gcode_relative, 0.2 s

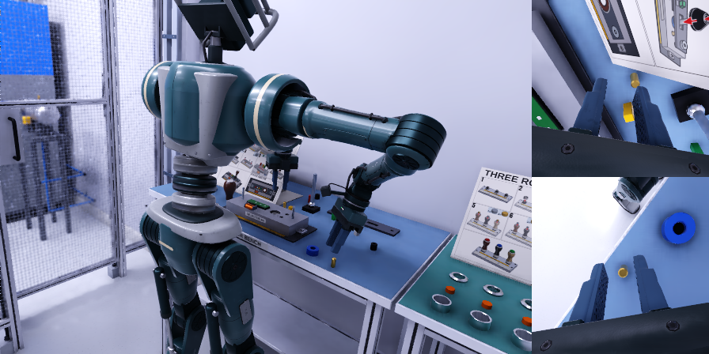R 185 -331 68, -24 21 -95, 64 77 1, 28. L 405 34 86, -1 -1 -100, 83 -56 0, 28. Base. Camera -655 -759 540, 74 60 -30, 65 -76 8

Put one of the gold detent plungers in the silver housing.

T2 G91 G1 X9.2 Y-15.1 Z-12.3 A0.1 B-0.3 C9.8 S28.5
